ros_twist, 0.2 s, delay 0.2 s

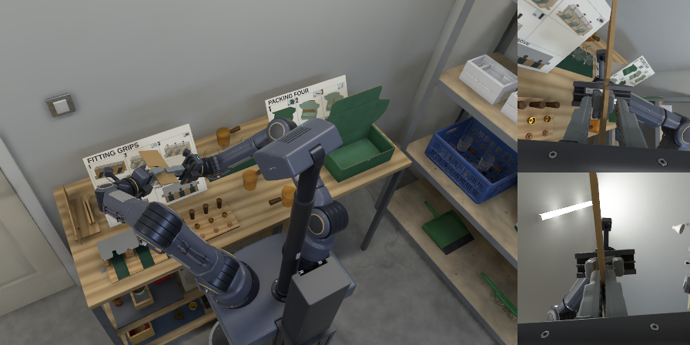R 456 202 1178, -16 86 49, 6 50 -86, 3. L 448 238 1198, 46 -78 -42, -5 -50 87, 26. Base. Camera -488 423 2323, 54 -34 -77, -48 -88 5

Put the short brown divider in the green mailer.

right_twist: {linear: {x: 0.000, y: 0.000, z: 0.000}, angular: {x: 0.00, y: 0.00, z: 0.00}}
right_gripper: {position: 0.000}
left_twist: {linear: {x: -0.029, y: 0.044, z: 0.022}, angular: {x: 0.00, y: 0.00, z: 0.00}}
left_gripper: {position: 0.032}
cmd_vel: {linear: {x: 0.000, y: 0.000}, angular: {z: 0.00}}
